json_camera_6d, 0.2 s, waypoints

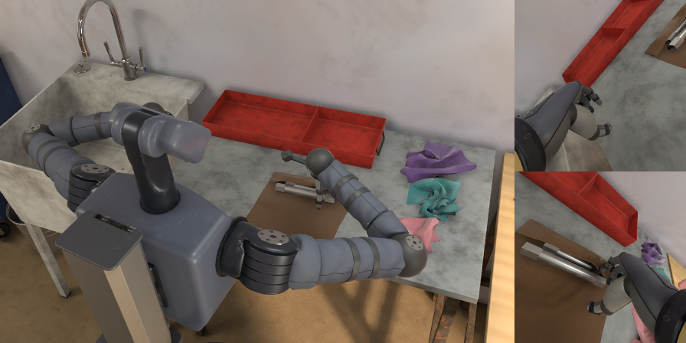R 196 70 1525, 1 79 61, 48 -54 69, 47, tips 15 4 124, 15 89 125, 7 44 74, -10 40 66, -21 39 59. L -192 -57 1601, 6 73 68, -63 56 -55, 27, tips 15 -18 124, 15 -76 126, 7 -44 74, -10 -41 65, -21 -39 59. Base. Camera 1141, -6 -73 -68
{"right": {"position": [0.196, 0.070, 1.525], "rotation": [-0.875, -0.293, 0.386, 0.484, -0.541, 0.688], "gripper": 0.047, "thumb": [0.015, 0.004, 0.124], "index": [0.015, 0.089, 0.125], "middle": [0.007, 0.044, 0.074], "ring": [-0.010, 0.040, 0.066], "little": [-0.021, 0.039, 0.059]}, "left": {"position": [-0.192, -0.057, 1.601], "rotation": [0.776, 0.397, -0.489, -0.628, 0.555, -0.545], "gripper": 0.027, "thumb": [0.015, -0.018, 0.124], "index": [0.015, -0.076, 0.126], "middle": [0.007, -0.044, 0.074], "ring": [-0.010, -0.041, 0.065], "little": [-0.021, -0.039, 0.059]}, "base": [0.000, 0.000, 0.000]}

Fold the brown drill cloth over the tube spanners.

{"right": {"position": [0.184, 0.067, 1.530], "rotation": [-0.871, -0.297, 0.391, 0.491, -0.537, 0.686], "gripper": 0.047, "thumb": [0.015, 0.004, 0.124], "index": [0.015, 0.089, 0.125], "middle": [0.007, 0.043, 0.074], "ring": [-0.010, 0.040, 0.065], "little": [-0.021, 0.039, 0.059]}, "left": {"position": [-0.192, -0.057, 1.602], "rotation": [0.776, 0.397, -0.490, -0.628, 0.555, -0.545], "gripper": 0.027, "thumb": [0.015, -0.018, 0.124], "index": [0.015, -0.075, 0.125], "middle": [0.007, -0.043, 0.073], "ring": [-0.010, -0.041, 0.066], "little": [-0.021, -0.039, 0.059]}, "base": [0.000, 0.000, 0.000]}
